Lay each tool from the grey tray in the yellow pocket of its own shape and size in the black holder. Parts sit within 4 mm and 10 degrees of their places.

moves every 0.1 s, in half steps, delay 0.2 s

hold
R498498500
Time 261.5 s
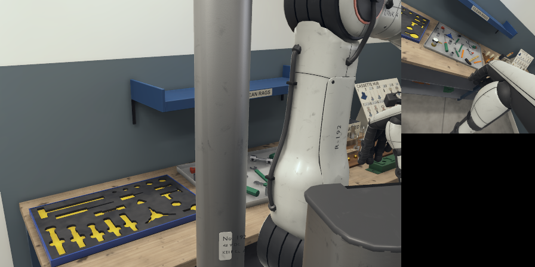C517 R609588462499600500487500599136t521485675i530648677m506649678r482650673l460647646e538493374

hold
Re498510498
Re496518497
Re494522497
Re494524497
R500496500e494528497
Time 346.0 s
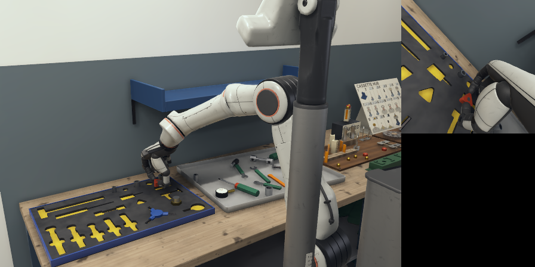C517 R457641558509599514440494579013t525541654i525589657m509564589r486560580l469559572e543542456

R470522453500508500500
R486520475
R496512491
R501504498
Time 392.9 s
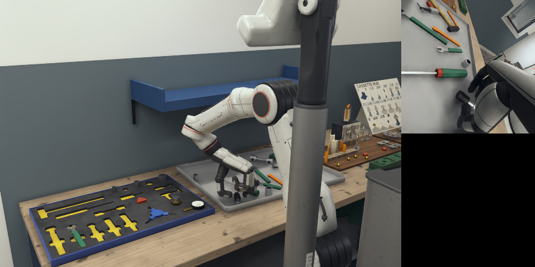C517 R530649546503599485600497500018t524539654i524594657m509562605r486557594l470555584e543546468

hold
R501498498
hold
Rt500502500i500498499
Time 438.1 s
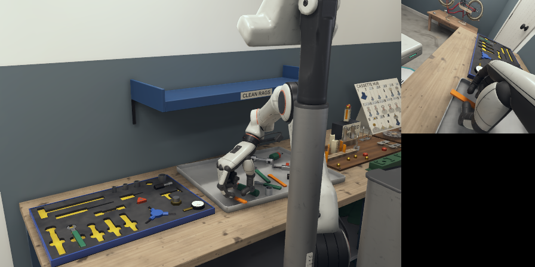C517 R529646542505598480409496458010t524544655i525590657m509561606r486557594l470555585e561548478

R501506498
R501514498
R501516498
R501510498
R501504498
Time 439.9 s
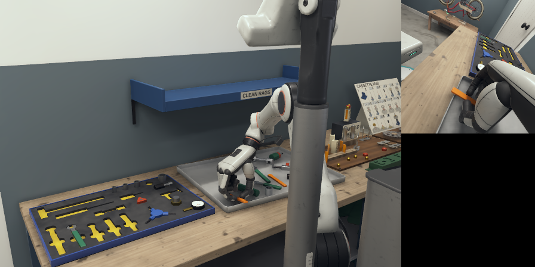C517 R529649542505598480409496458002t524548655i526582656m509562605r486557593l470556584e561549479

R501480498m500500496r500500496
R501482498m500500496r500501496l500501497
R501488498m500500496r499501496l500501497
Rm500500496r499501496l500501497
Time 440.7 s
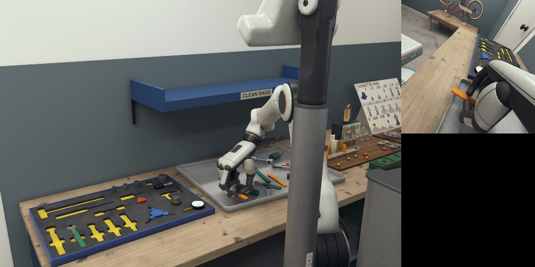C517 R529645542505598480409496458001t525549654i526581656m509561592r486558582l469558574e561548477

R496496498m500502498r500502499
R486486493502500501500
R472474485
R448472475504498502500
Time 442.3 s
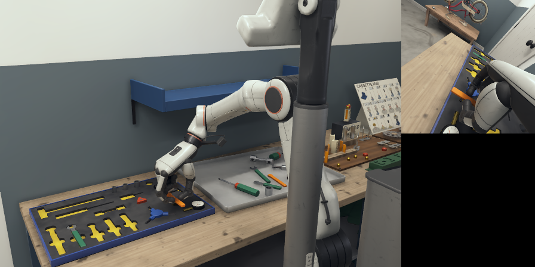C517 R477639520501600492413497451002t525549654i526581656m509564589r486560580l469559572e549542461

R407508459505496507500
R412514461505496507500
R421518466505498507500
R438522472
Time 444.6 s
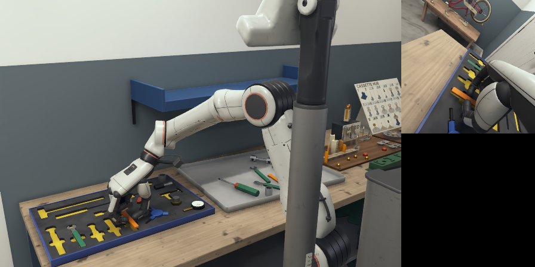C517 R442648506497600498415496447002t525549654i526581656m509564589r486560580l469559572e537545461

hold
hold
Rt500506498i501495498
R503500499498500499500t500502499i500498499
R503498499500500500500t500499500i500501500
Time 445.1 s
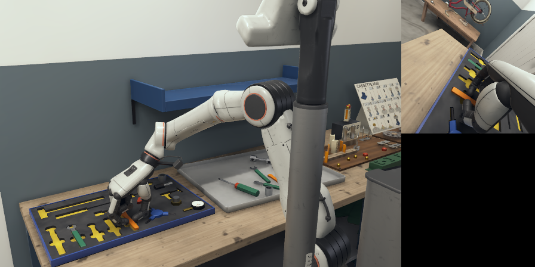C517 R442649506497600498415496447002t525549654i526581656m509564589r486560580l469559572e537545461

Rt500498500
R503494499t500498500i500502500
R504492500t500497500i499502500
R516484508502502501500t500495500i499507500m500499503r500499502l500499502
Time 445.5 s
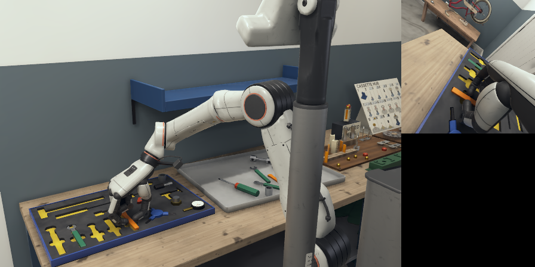C517 R442649506497600498415496447004t525548654i526583657m509564589r486560580l469559572e537545461

R531478518502504501500t500494501i499508500m500499508r500496504
R557474534502508501500m500499508r500498508l501497507
R576476548502510501500m500500509r500499506l501498505
R588484557502512501500m500499508r500500504l502497505
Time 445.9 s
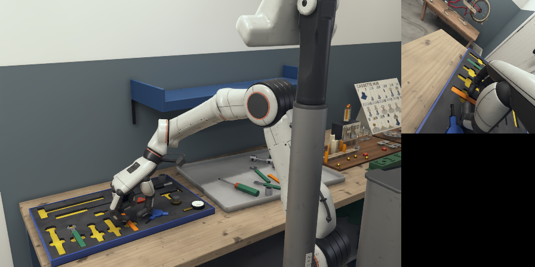C517 R446646508497600499414496449012t525543654i525590657m509563593r486558582l469558574e539544460

R592490557503514499500m500499506r500500503l501498504
R592494557503514499500m500500503r500500503
R593496559503512499500m500500502r500500503l500500502
R591498558501512498500r500500503l500501502
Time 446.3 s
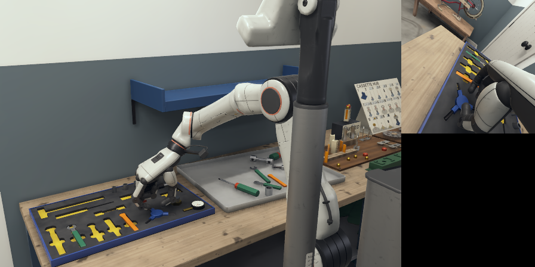C517 R463643519495600501410496457015t524540655i524592657m509562603r486557589l470554581e547542458

R593498559501512498500r500500503
R595498560503512499500l500501502
R593498559504512497500
R591498558504514497500
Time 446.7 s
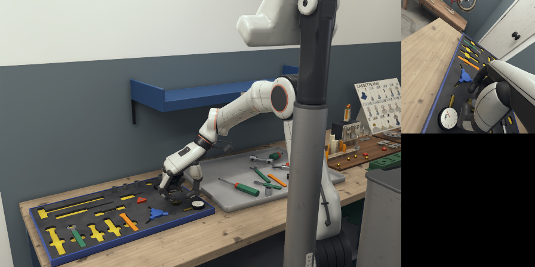C517 R480642531494600502407495464015t524540655i524592657m509561605r486557592l470555583e553541459

R590500560504514497500l501500500
R591500558503512499500
R591500558503512499500
R592500561504514497500
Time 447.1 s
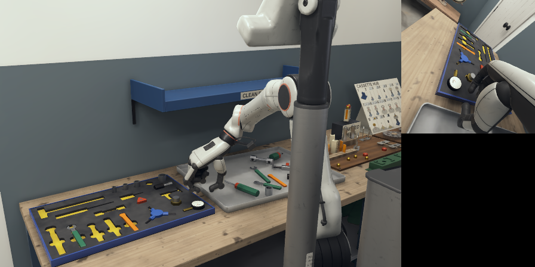C517 R500642544494600505404495474015t524540655i524592657m509561605r486557594l469555585e558542462

R590500560502514496500
R590500560504512497500
R590500558503512499500
R591500558503514499500
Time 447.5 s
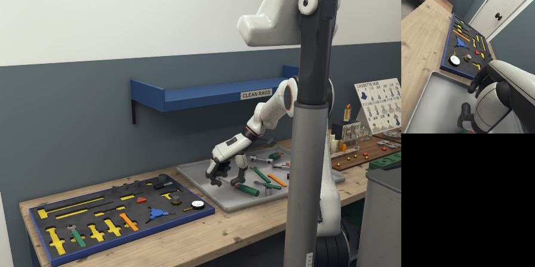C517 R520642557494600507402496483015t524540655i524592657m509561605r486557594l470555585e562544468

R591500558504514497500
R590500558504512497500
R588498557504512497500
R589500559505512498500
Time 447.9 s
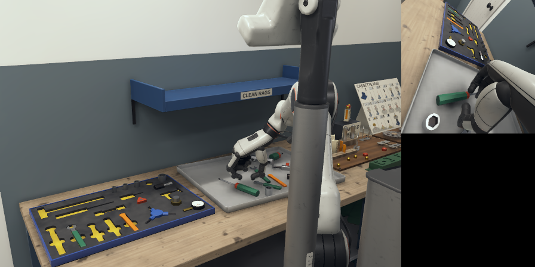C517 R542642572495599509400496494015t524540655i524592657m509561605r486557594l470555585e568548476

R589500559505514498500
R589500559504514497500
R588498557503512499500
R590500558505512498500
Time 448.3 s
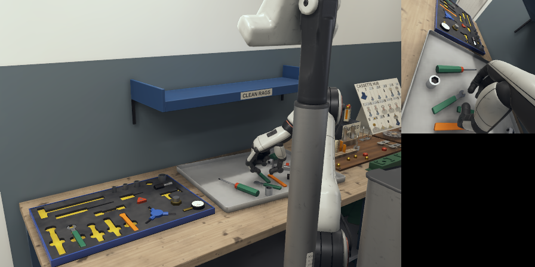C517 R562642586496599511400496504015t524540655i524592657m509561605r486557594l470555585e575554485

R587504558505514498500
R585506557504514497500
R582510554504512497500
R566512543505510498500
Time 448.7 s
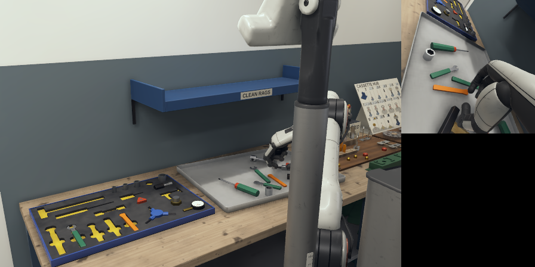C517 R581643599497599513401496513015t524540655i524592657m509561605r486557594l470555585e584564494

R547514531504508497500
R524510519
R507506508503502499500
R500502500
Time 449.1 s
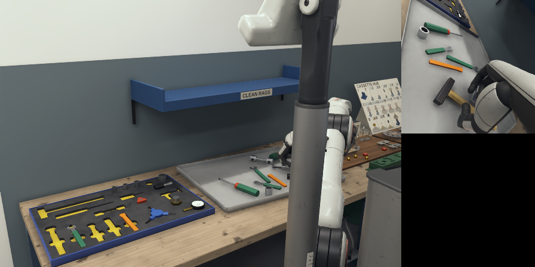C517 R595645608499599514402496520015t524540655i524592657m509561605r486557594l470555585e592576502

hold
hold
hold
hold
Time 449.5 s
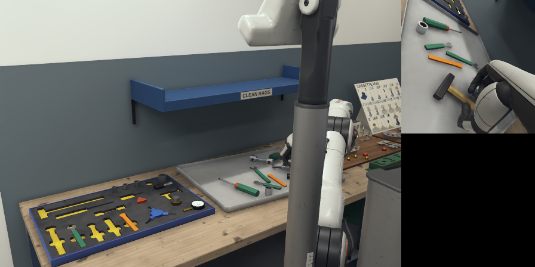C517 R598647610499599515402496521015t524540655i524592657m509561605r486557594l470555585e592577503

hold
R496496498
R495496497
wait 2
R500512496
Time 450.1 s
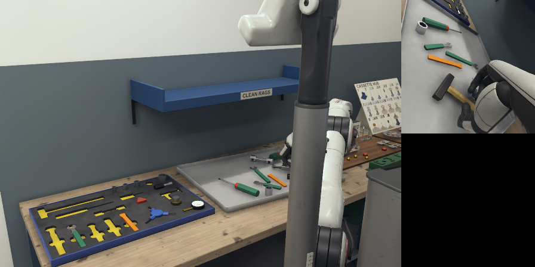C517 R597647610499599515402496521015t524540655i524592657m509561605r486557594l470555585e592577503

R500524496
R499524497
R499514497
hold
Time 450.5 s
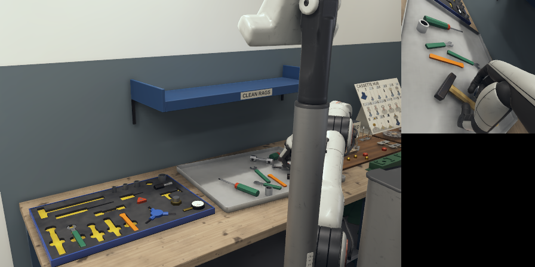C517 R597650610499599515402496521015t524540655i524592657m509561605r486557594l470555585e592577503

hold
hold
hold
Rt500503500i500497500
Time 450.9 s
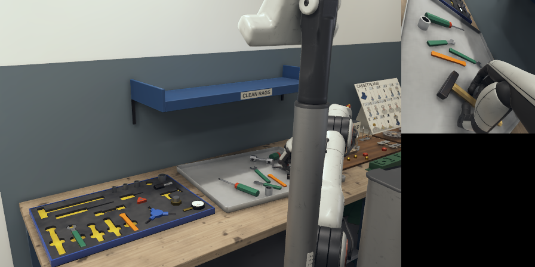C517 R597652610499599515402496521015t524540655i524592657m509561605r486557594l470555585e592577503

Rt500505500i501495500
Ri501495500
Rt500503500i501495500
Ri500495500
Rt500502500i500495500
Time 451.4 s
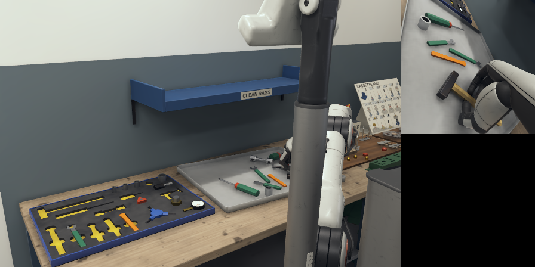C517 R597652610499599515402496521008t525545655i525587657m509561605r486557594l470555585e592577503

Rt500503500i500500499
Rt500501499i501497499
Rt501507496i502492496m500500497r500500497l500501497
Rt501511494i502486493m500499495r500500496l501500496
Rt501513494i502486493r500500496l501501496
R499490497t501514494i502486493m500500495r500500496l501501496
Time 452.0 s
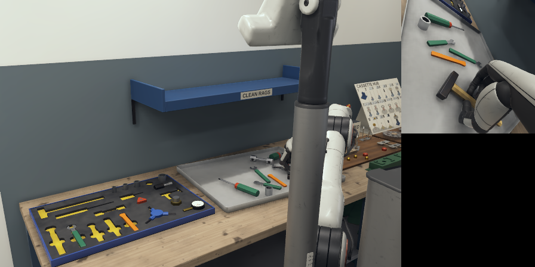C517 R597652610499599515402496521004t525547654i526583657m509562604r486557593l470556584e592577503

R499482497m500500495r500500496
R498476499m500500496r500501496l500501497
R498478499m500500496r499501496l500501497
R499484497m500500496r499501496l500501497
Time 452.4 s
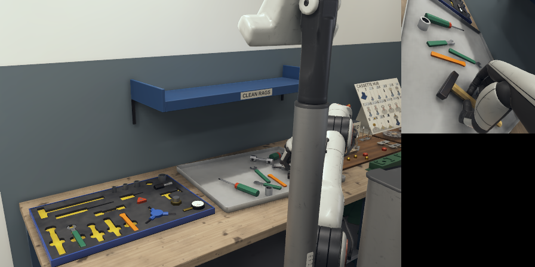C517 R597651610499599515402496521002t525548654i526582656m509561598r486557588l470557579e592577503

R499490497m500500496r500501496l500501497
Rm500501497r500501497l500501497
hold
Rm500502498r499502498
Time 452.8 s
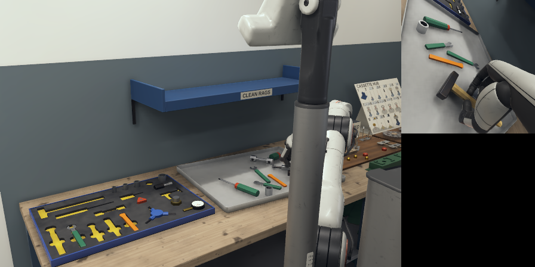C517 R597648610499599515402496521002t525548654i526582656m509561592r486558582l470558574e592577502

hold
R496494495
R482484491500502500500
R462474483500504500500
R433474472500506500500
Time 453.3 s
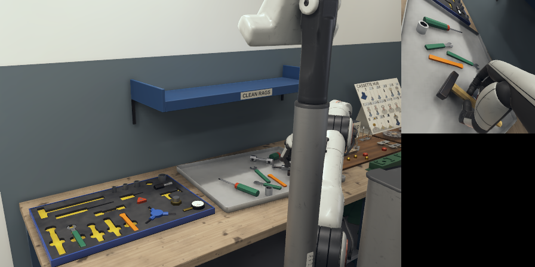C517 R596648609499599515402496522003t525548654i526582656m509563589r486560580l469559572e592576502

R410478465501510498500
R399484461501510498500
R395486459500510500500
R395492459499512502500
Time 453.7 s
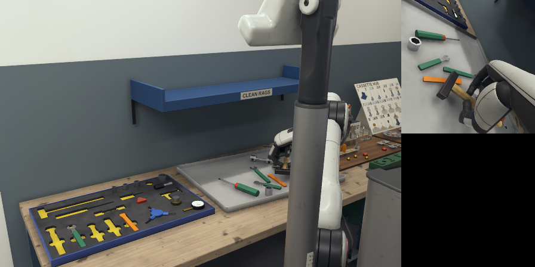C517 R581643604501599515404497528003t525548654i526582656m509563589r486560580l469559572e584564495

R397492460502512501500
R393492458502510501500
R397492460500510500500
R397494460499510502500
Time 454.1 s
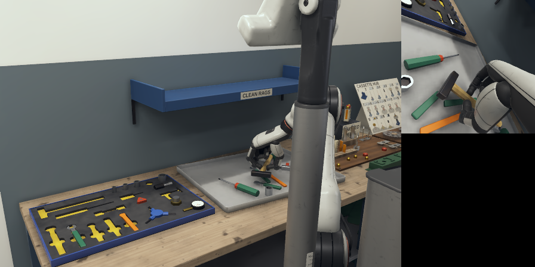C517 R558642595503599515407497536003t525548654i526582656m509563589r486560580l469559572e573552482

R394494461501510503500
R397494460502510501500
R397494460502510501500
R397494460501510503500
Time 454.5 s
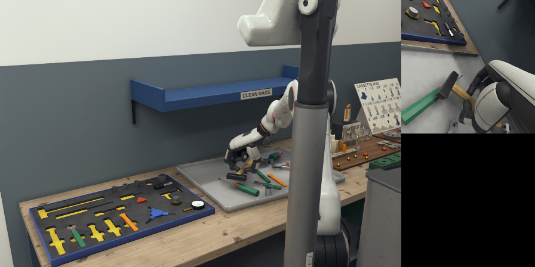C517 R535642587504599515410497544003t525548654i526582656m509563589r486560580l469559572e565545471

R399494461499510502500
R399494461500510500500
R396494462502510501500
R396494462502510501500
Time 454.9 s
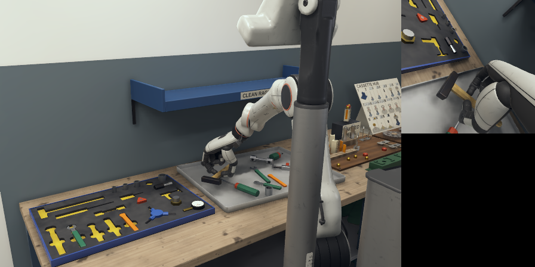C517 R513642578505599514414498551003t525548654i526582656m509563589r486560580l469559572e559542463

R399496461502510501500
R397494460501510503500
R397492460501510503500
R396494462501512503500
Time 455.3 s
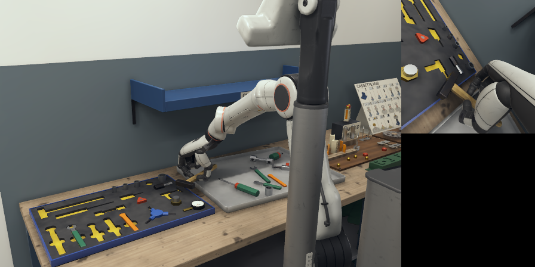C517 R493642571507599514418498557003t525548654i526582656m509563589r486560580l469559572e554541458

R396494462501512503500
R398494463500510500500
R397496460500510500500
R399496461501512503500
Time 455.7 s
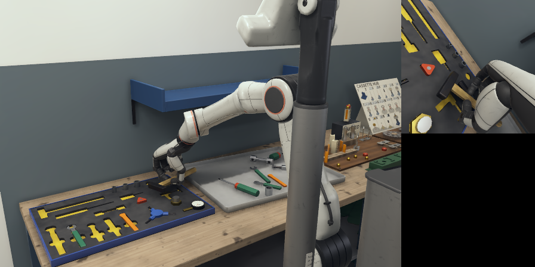C517 R467641562508599513424498565003t525548654i526582656m509563589r486560580l469559572e548541457

R397496460501512503500
R398496463501510503500
R396496462501510503500
R399496461501510503500
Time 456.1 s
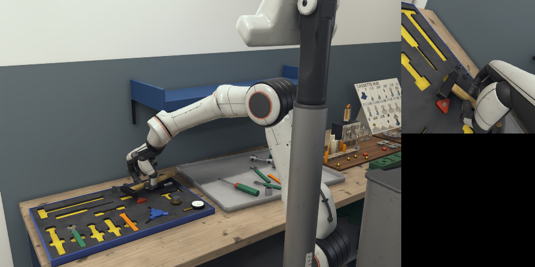C517 R445641554510599512429498571003t525548654i526582656m509563589r486560580l469559572e539544459

R399496461502510501500
R399498464502510501500
R398498463501512503500
R398500463499512502500
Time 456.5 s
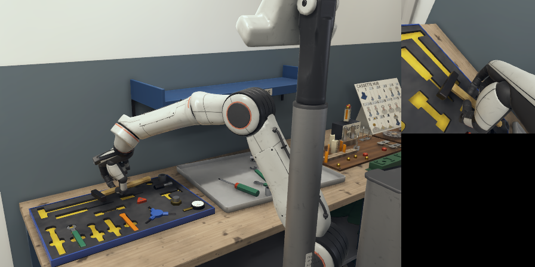C517 R422641546511599512435498576003t525548654i526582656m509563589r486560580l469559572e526550460

R398500463500510500500
R400504467502508501500
R405508467501508503500
R422510473501508503500
